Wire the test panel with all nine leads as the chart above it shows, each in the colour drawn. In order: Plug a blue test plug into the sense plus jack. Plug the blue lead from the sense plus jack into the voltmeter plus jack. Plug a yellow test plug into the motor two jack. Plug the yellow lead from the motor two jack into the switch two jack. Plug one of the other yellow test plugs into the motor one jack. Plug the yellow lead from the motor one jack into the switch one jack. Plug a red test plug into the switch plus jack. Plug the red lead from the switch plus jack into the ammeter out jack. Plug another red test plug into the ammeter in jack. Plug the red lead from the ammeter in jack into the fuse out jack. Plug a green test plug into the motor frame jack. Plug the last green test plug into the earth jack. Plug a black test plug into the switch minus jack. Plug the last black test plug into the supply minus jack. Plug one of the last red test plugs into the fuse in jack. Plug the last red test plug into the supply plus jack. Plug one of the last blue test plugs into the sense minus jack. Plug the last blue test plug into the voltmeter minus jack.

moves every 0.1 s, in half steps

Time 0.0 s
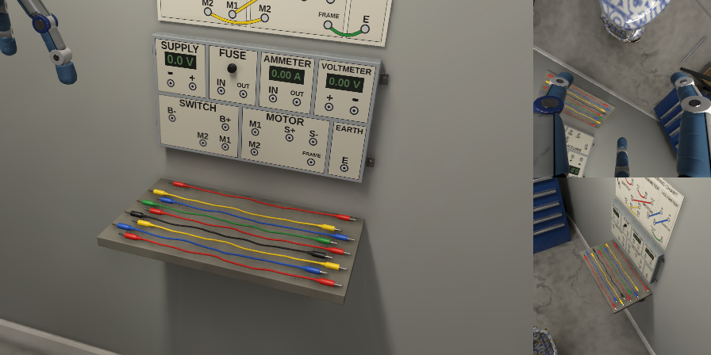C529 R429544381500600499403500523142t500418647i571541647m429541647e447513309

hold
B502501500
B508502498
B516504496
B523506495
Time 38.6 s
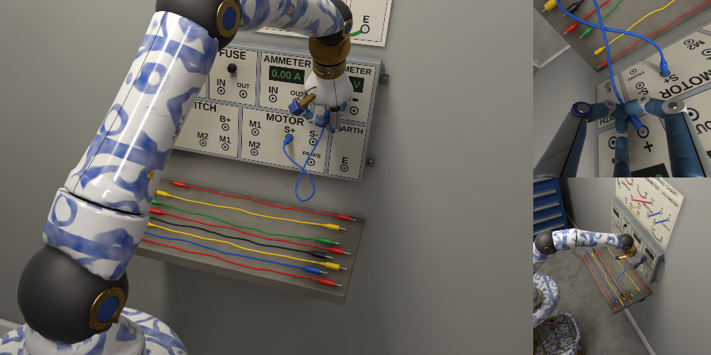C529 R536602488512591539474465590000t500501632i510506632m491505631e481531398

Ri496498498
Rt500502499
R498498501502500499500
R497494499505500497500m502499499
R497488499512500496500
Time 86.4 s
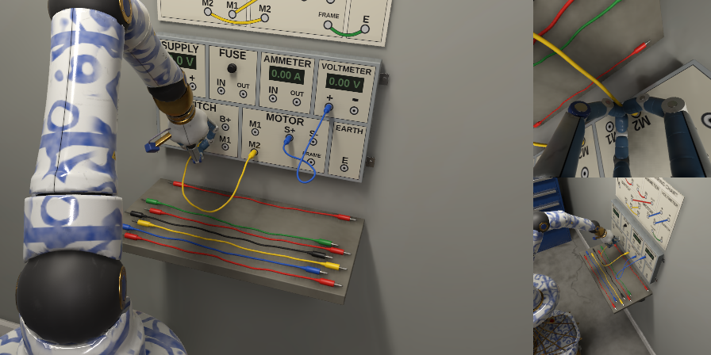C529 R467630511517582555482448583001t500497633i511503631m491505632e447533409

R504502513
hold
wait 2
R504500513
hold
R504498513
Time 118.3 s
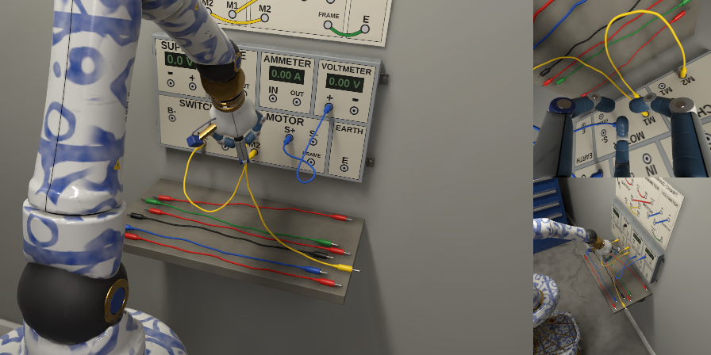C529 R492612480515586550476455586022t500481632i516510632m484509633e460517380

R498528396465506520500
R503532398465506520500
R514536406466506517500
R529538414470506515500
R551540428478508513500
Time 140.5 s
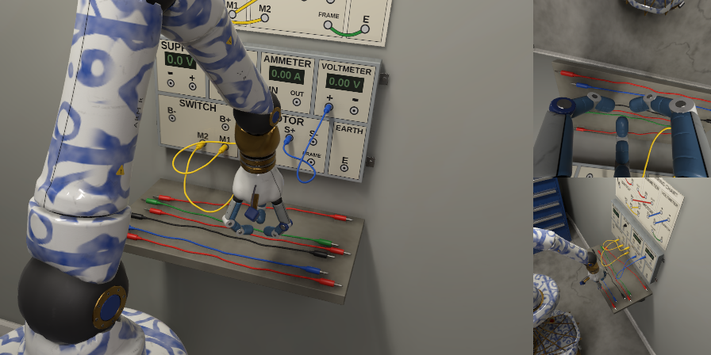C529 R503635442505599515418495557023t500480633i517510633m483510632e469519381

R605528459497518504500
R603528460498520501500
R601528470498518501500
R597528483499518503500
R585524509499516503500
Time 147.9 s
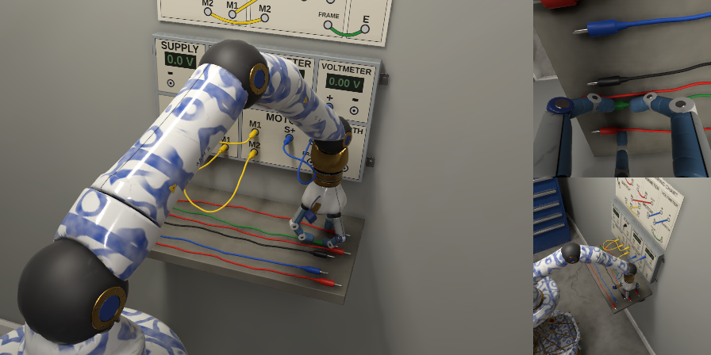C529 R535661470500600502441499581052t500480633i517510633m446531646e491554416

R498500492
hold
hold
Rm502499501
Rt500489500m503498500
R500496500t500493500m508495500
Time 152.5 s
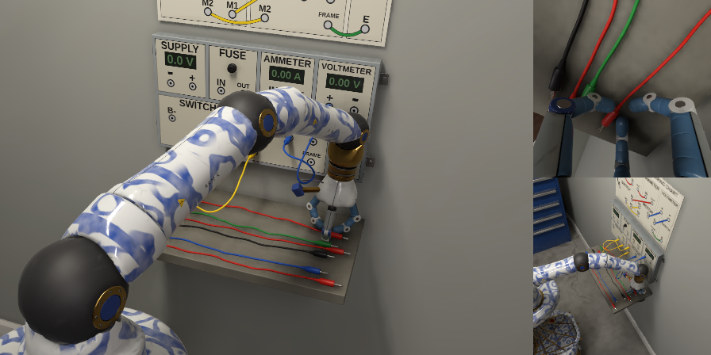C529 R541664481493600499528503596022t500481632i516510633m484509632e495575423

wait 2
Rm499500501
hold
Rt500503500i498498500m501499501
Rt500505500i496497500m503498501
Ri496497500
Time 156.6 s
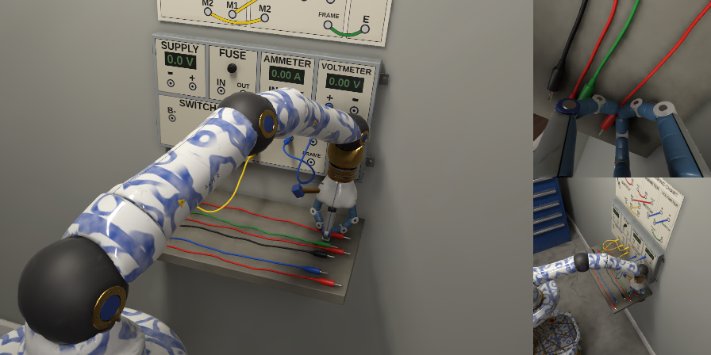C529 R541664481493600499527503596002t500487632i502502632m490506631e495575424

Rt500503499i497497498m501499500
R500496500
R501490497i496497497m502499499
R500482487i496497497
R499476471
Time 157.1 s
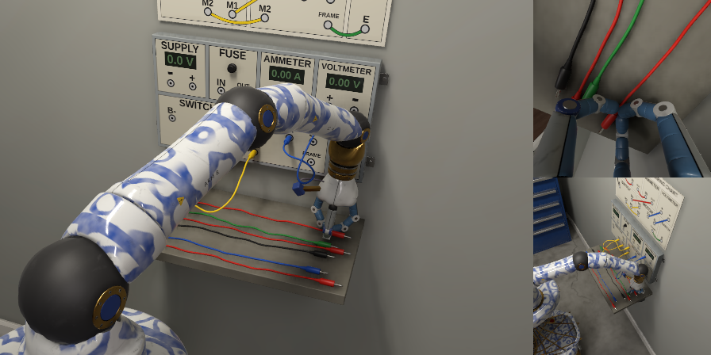C529 R541662480493600500527502596003t500486633i502502633m490506632e495573423

R494476447501498497500
R489478428t500504498e471414474
R480482410504496496500
R472486402505492493500t500505497i495496496m504498498
R461486403508486489500i494496495m505497497
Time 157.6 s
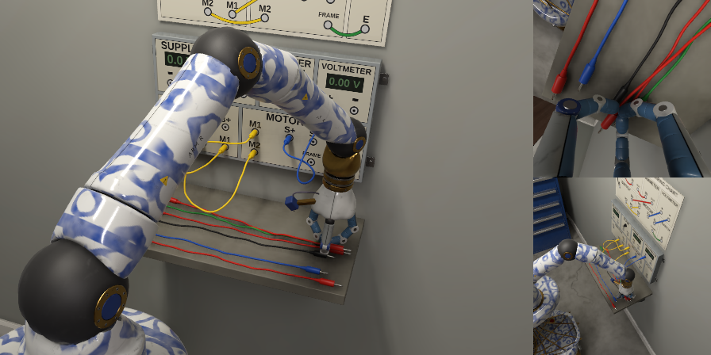C529 R537657459498600504523497597002t500487633i502502633m490506632e488550414

R451486415510480488500t500506496i493495494
R441486435509474487500i492495494m506496496
R434486452509468487500t500507495i491494493m507496495
R426488472505466488500
R422490487504464489500t500507496i492495494m506497496
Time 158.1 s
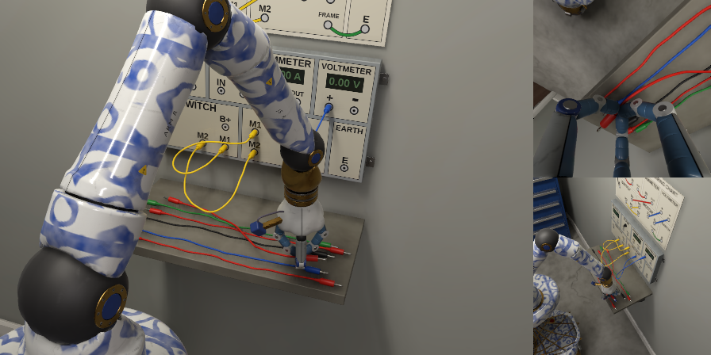C529 R523654446506599513499487599001t500487633i501501633m491505631e478531400

R417494503502462490500t500506497i493495495m505497497
R414494511500462491500t500504498i495497497m502499499
R412494517498460492500
R413494519496460493500
R415490518496462493500
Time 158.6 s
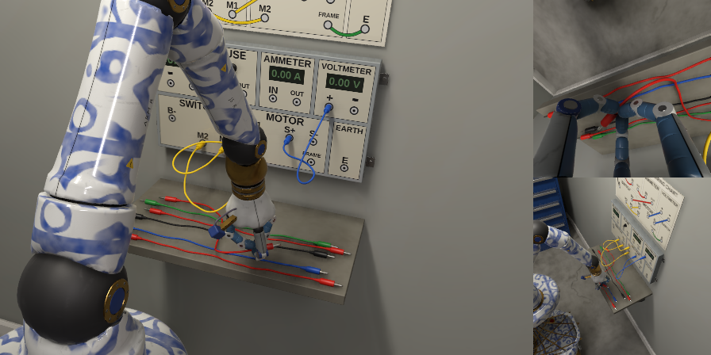C529 R498652449510598516461489591002t500487634i501502633m490506632e467526396

R419484518498462492500
R424478518498460492500
R428474516497460490500
R430466517497462490500
R433460518497462490500
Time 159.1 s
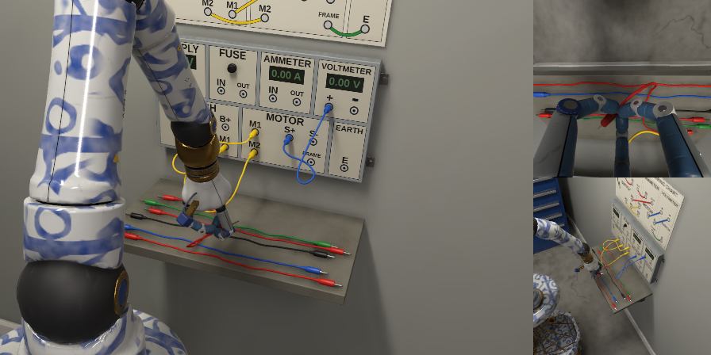C529 R479645454512598518431495572002t500487634i501502633m490506632e456522392

R438446519497462490500
R444432521497462490500
R453422523497462490500i495496496m504498498
R463418529498464487500t500505496i494496495m505498497
R478428545502468486500t500506496i493495494m505497496
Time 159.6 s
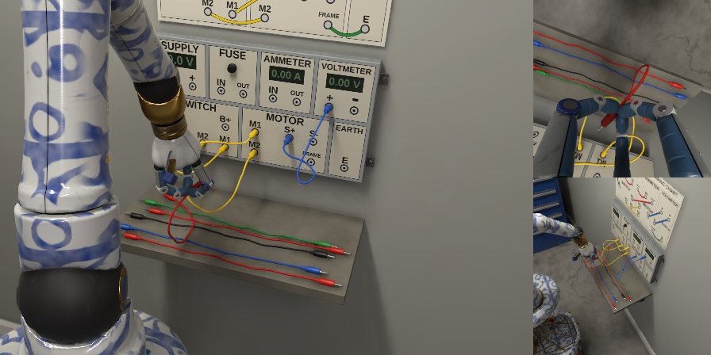C529 R467626461516596521411504545002t500487633i501502633m490506632e451517382

R490446561505470482500m506497496e483504506
R506472580506472481500t500507495i492494493
R519490593508476480500i491494492m507496495
R529504595509482482500
R529510590509486487500t500507495
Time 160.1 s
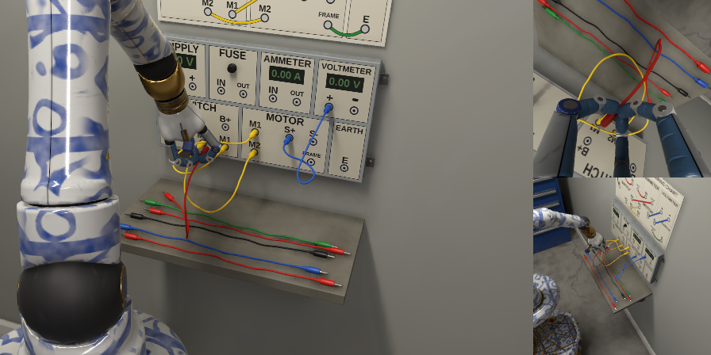C529 R470621483525592531405517525001t500487633i501502633m490505631e448522391

R527514581506492490500i491494493
R526516570504496494500
R522516558
R518514545
R513510531
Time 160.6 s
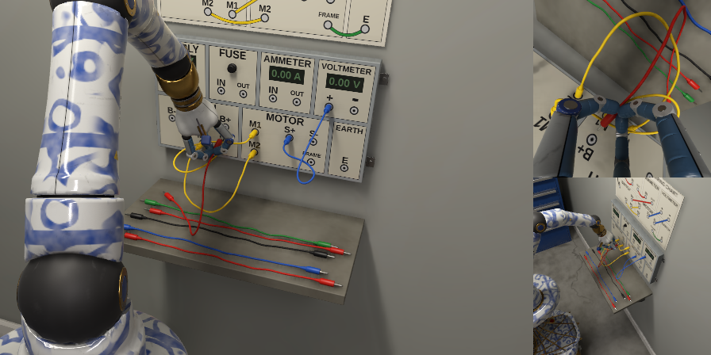C529 R476625497527591532405521523001t500487633i501501633m490505631e449530405

R509506518t500506496i493495494m506497496
R504502509t500504497i495496496m504498498
R502500504t500504498i496497497m503499499
R500500500502498499500
hold
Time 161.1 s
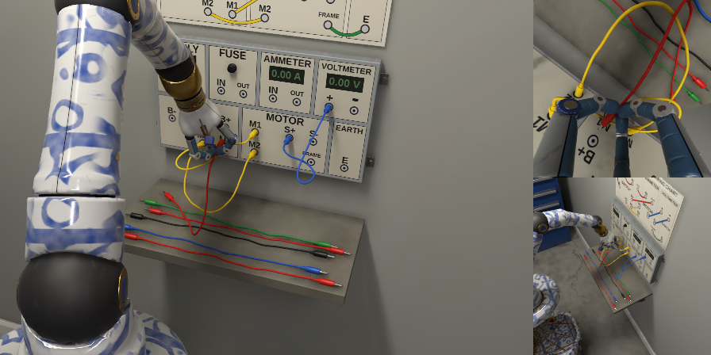C529 R477626500527590534405521522002t500487634i501502633m490506632e450531407

hold
hold
R501494502
R501490506501502502500
R499484512
R499482516
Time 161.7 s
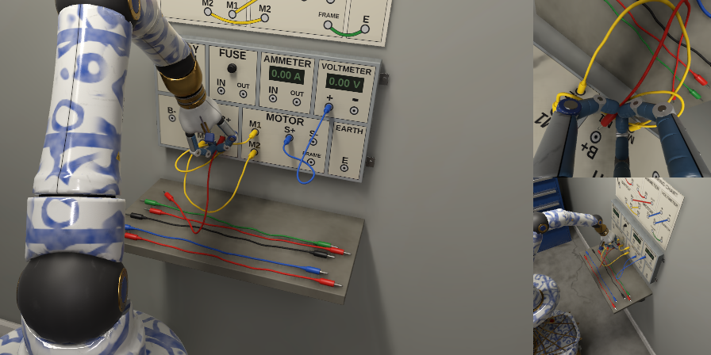C529 R477624501527590534405520523002t500487634i501502633m490506632e450531407

R500488513
R501494511
hold
R501500502
hold
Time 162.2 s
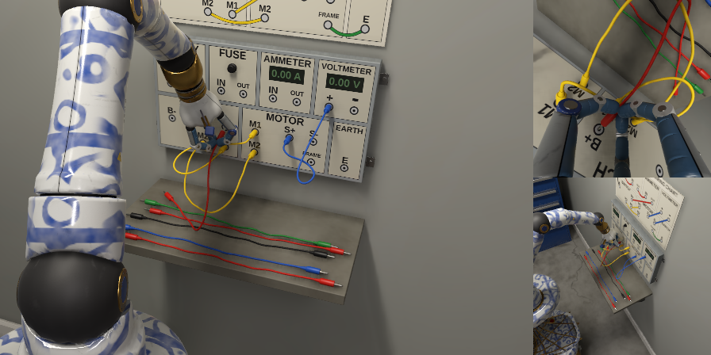C529 R477622504527590534405520523002t500487634i501502633m490506632e451532408

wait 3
R501500502
R500502504
R501502506
R500502509
R502500508
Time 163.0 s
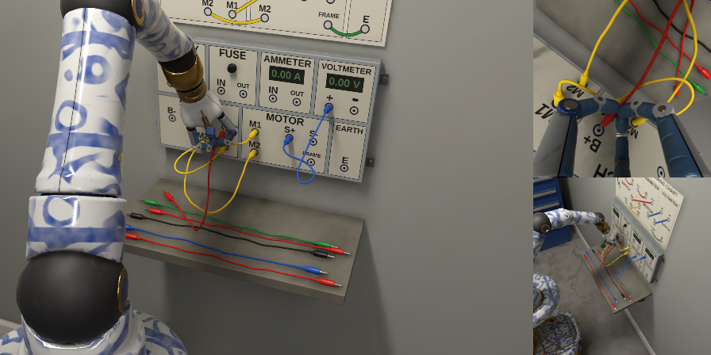C529 R477623505527590534405520523002t500487634i501502633m490506632e451533409

R502500508
R501500506
R501502506
R500500500
R501498497t500505497i495496496
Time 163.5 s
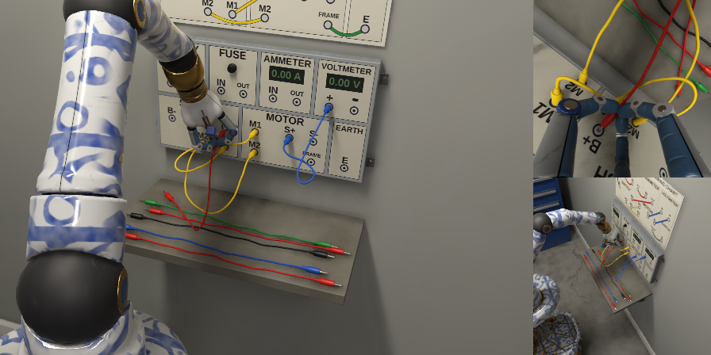C529 R477623506527590534405520523002t500487634i501502633m490506632e451534410

hold
hold
hold
hold
R499496498504500498500
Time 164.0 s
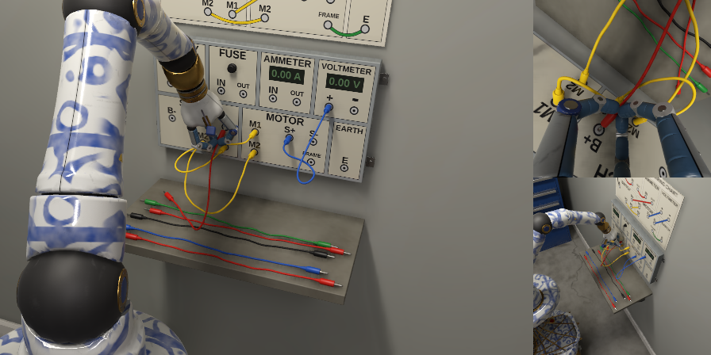C529 R477623506527590534405520523002t500487634i501502633m490506632e451534410

R499492498509498496500
R499488498513498496500
R497486499515498495500
R498486501517498494500
R496486502517496494500m504498497
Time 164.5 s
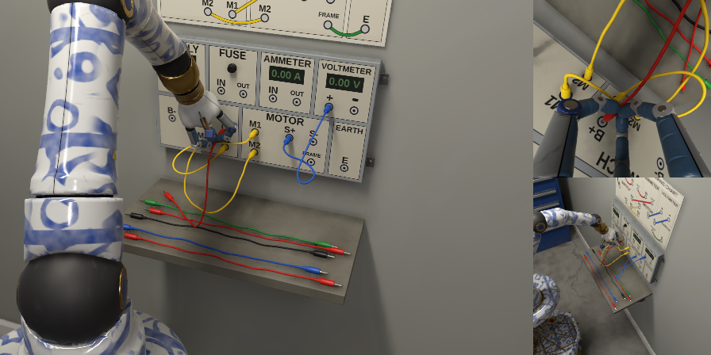C529 R477620506530584544405521524002t500487634i501502633m490506632e448530405

R499490503513496496500i494495495m505497497
R500492504508498498500t500506496i493495494m506497496
Ri492494493m507496495
Rt500507495i491494492
Rm508496495
hold
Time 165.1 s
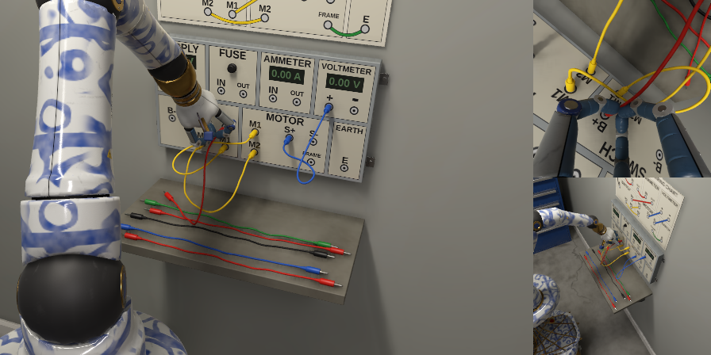C529 R476618506531581550405521524001t500488633i501502633m490505632e446529403

hold
R503500510
R505500515
R506500517
R505500515
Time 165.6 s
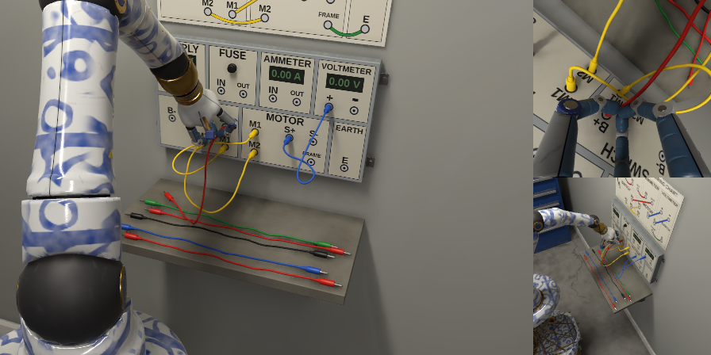C529 R477618507531581550405522524001t500488633i501502633m491505632e447529404

R504500513502500499500t500507496
R504502513
R503500514
hold
hold
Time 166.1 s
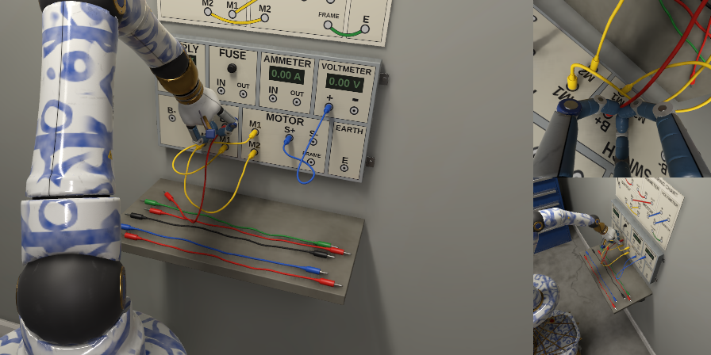C529 R477618508532580550406522524001t500488632i501502633m491505632e447530405

hold
Rm507496495
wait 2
R502502508
R503500510
R502498513
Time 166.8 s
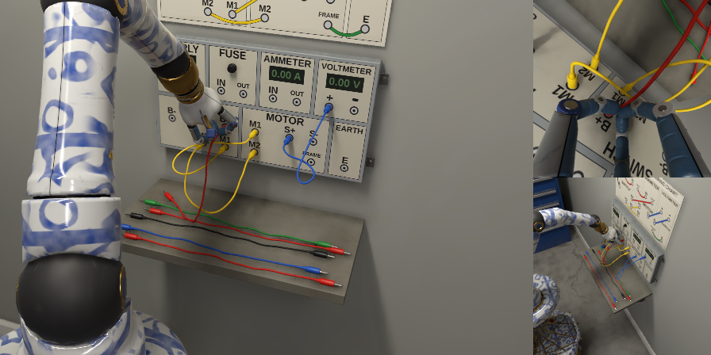C529 R478618509532580550406522524000t500488632i501502633m491505632e447530405

R502498513
hold
R502500513
hold
R503500514
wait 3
R503502514
hold
hold
R501504515
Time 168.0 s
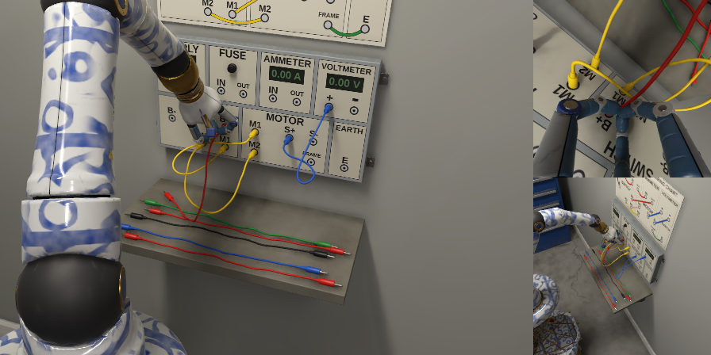C529 R478617509532580550406522525000t500488632i501502633m491505631e447530405

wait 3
R503502514
hold
hold
R503500514
hold
R504500516
hold
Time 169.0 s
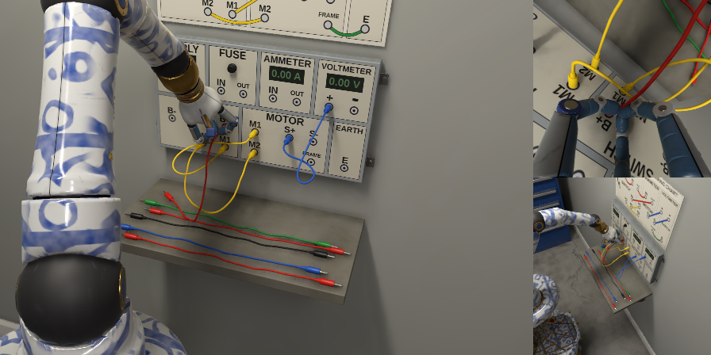C529 R478617509532581550406522525000t500488632i502502632m491505631e447530405

hold
hold
R501502515
hold
R501504515
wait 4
Rt500506497i493495494m505497496
R501502511t500501499i502500498m500500499
R499498507t500495500i511506500m495503501
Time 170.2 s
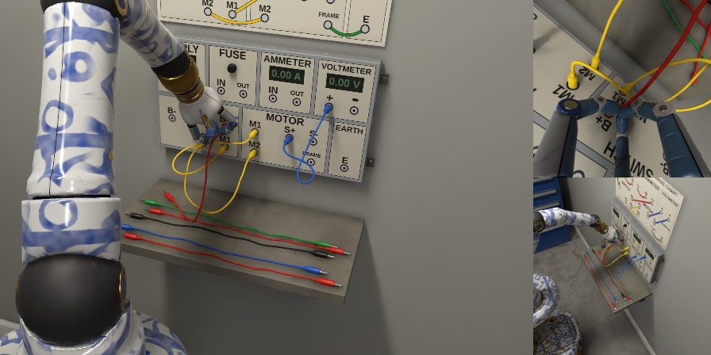C529 R478618509532580550406522525001t500488632i502502632m491506631e447530405

R497494499500500500500t500493501i515507501m493504502
R492488484t500492502i516508501
R488484466t500494502i509504501m496502501
R480480447t500499500i503502500
R475480432498502501500
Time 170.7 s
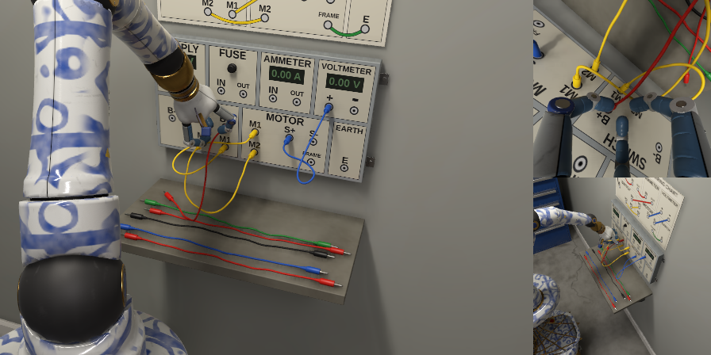C529 R476615504532580551406522525023t500479633i517510633m484509633e445526399

R469488424491502504500i499500500
R469498419486504507500
R470508426478504513500
R468516431470506517500
R470522435467508519500
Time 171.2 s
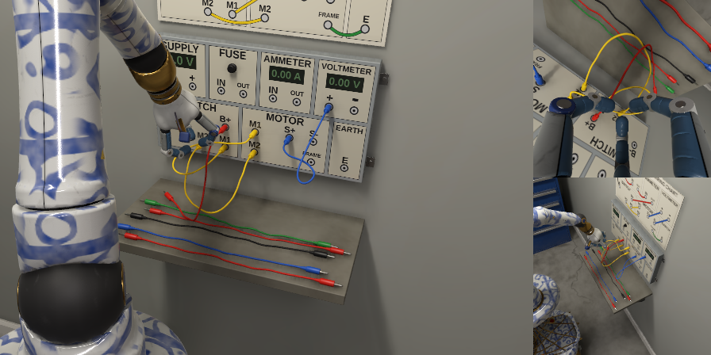C529 R467614483526589538405517525022t500481632i517510632m484510633e447520387

R469524437465508520500
R468526440463508520500
R465530444464510522500
R456540457470512520500
R446550469475514517500
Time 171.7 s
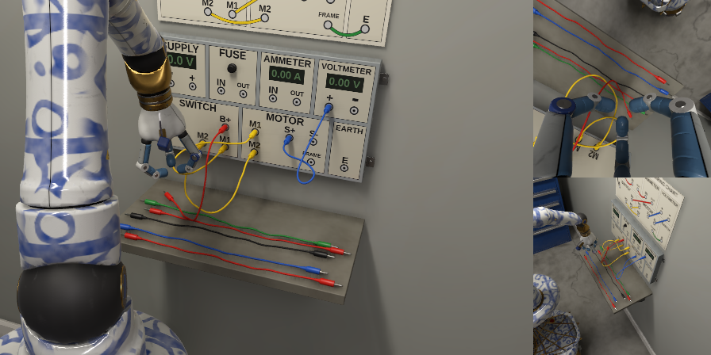C529 R459621469514598512405509529022t500481632i517510632m484510633e448521390

R435562485481516512500
R426570499487518509500
R421574508492520506500
R426574517494522505500e459542556
R440566532496520504500
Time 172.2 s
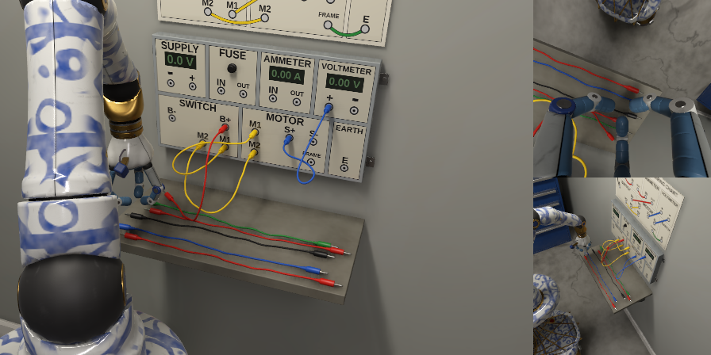C529 R441638466506600498410507543022t500481632i517510632m484510633e441529403

R456554551497516504500
R478540573499512503500
R497528593499508503500
R514520605500506500500
R524516607502506499500
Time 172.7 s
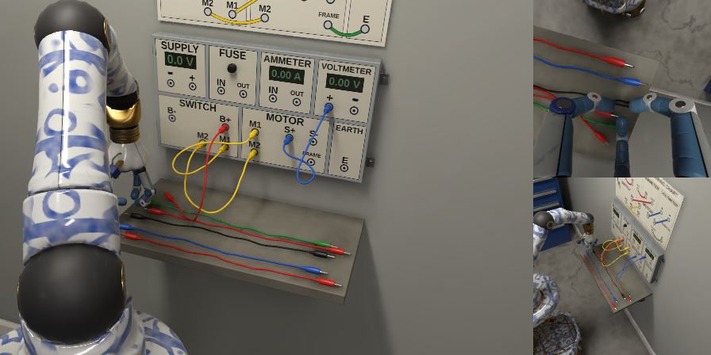C529 R434651487504600493416507554022t500481632i517510632m484510633e437547420

R535512601503504501500
R544510592503504501500
R551508575
R548506556
R538502537
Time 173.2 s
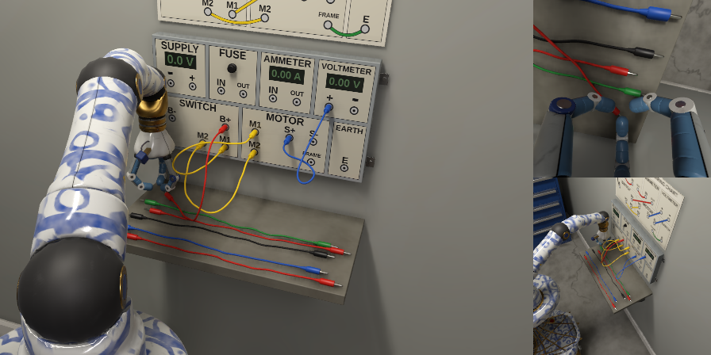C529 R444654508504600493418507557022t500481632i517510632m484510633e444569433

R527500522
R514500511
hold
hold
hold
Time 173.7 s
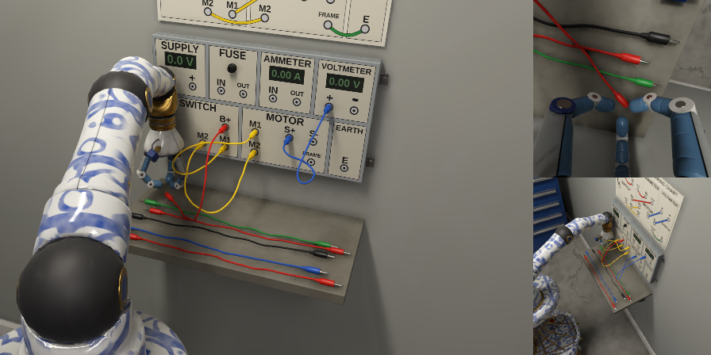C529 R447654511504600494418507556022t500481632i517510632m484510633e446573435

R508508498500498500500
R515518495500496500500
R521530492503496501500
R521534492503496501500
R513532496500496500500
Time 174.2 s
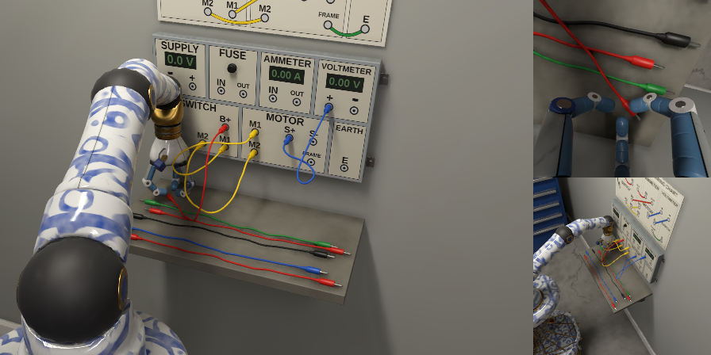C529 R451659510504600495416506554022t500481632i517510632m484510633e448572435

R504528498
R500518500
R499510498
R500506500
hold
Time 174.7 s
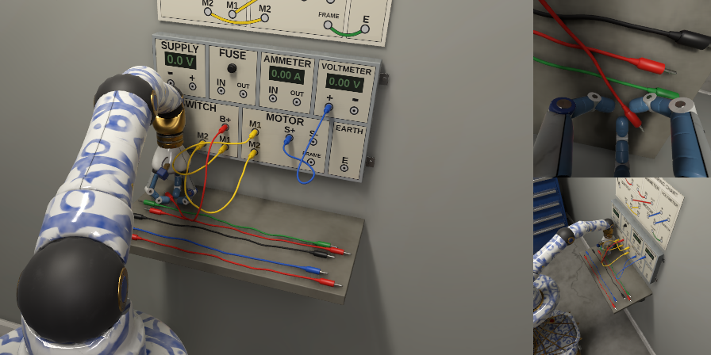C529 R452664509504600495416506553022t500481632i516510632m484509633e448574435

hold
hold
Rt500505500i496497500m504498500
hold
Ri496497500
Rt500504500i499500500m500500501
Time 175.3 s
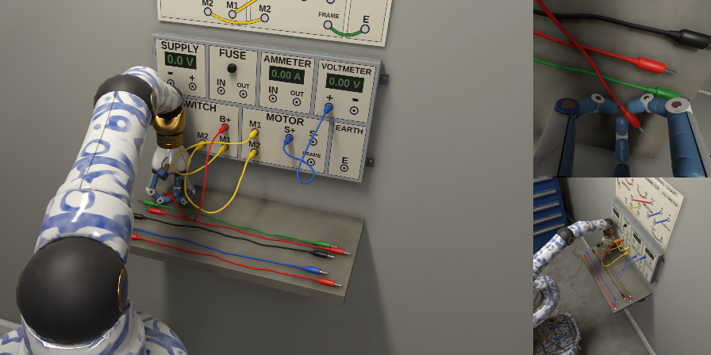C529 R451664509504600495416506553015t500485632i514507633m486508632e448574435

Rt500504500i500501500m499501500
Rt500504500
Rt500504500
Rt500505500
R499500498t500505500
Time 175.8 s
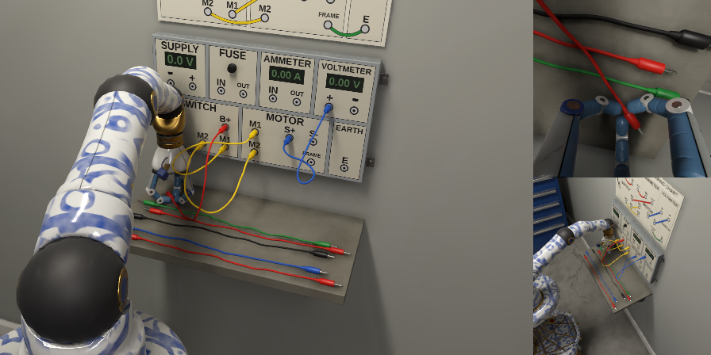C529 R451664509504600495416506553011t500491633i514508633m486508632e448574435

Rt500505500
Rt500505500
Rt500505500
Rt500501499i498499499m501499500
Rt500503497i495496497m505497497
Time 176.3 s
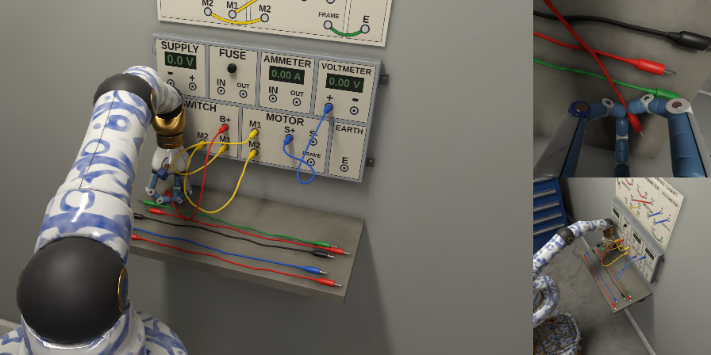C529 R451664509504600495416506553007t500498633i513509633m486508632e448574435

Rt500505496i492494495m508495496
Rt500505496i492494495m508496495
Rt500504497i494496496m505498497
R500500500t500502499i496497498m501500500
Ri497497498
